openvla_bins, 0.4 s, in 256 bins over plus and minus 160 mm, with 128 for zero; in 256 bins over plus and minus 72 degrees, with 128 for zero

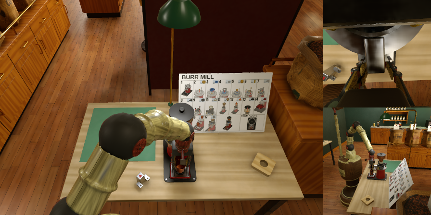R 95 283 1081, 2 67 74, 100 -2 -1, 53. Base. Camera 1084, -1 -67 -75

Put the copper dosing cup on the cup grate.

128 132 133 128 128 128 84 128 128 128
